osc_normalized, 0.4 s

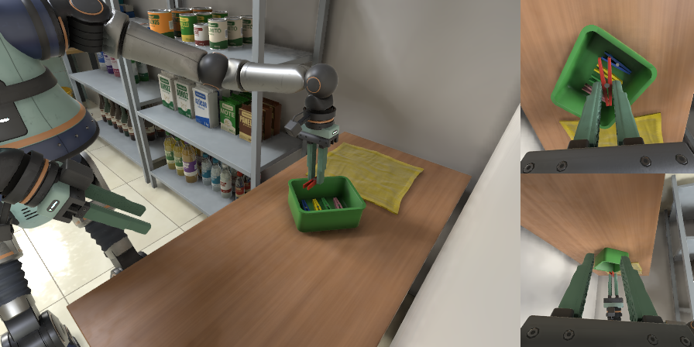R 441 88 188, 25 66 -71, -94 34 -1, 36. L 534 483 119, 9 2 -100, -100 3 -9, 14. Camera 822 -50 523, -55 62 -56, 74 67 3

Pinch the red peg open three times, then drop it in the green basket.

[0.000, 0.000, 0.000, 0.000, 0.000, 0.000, 0.10, 0.021, 0.112, -0.023, 0.042, -0.010, 0.037, 0.66]
